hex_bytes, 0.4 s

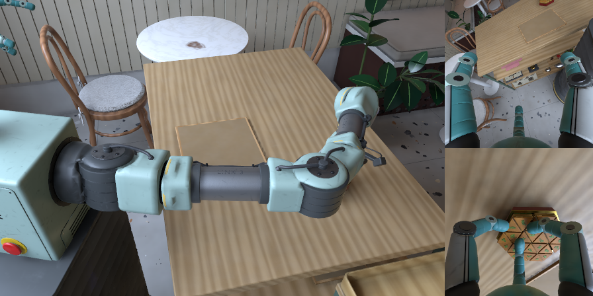R 310 707 691, 4 100 2, -97 4 -24, 31, tips 0 -27 134, 19 12 132, -18 12 132. L -550 414 939, 81 58 11, 22 -12 -97, 142, tips 0 82 147, 71 -41 147, -71 -41 147. Base. Camera 738, 0 66 75, 100 0 0

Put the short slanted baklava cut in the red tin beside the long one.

800800800800800800C1C8007AD82381983580A7E584080D800800800800800800000800800800800800800800800800800800800
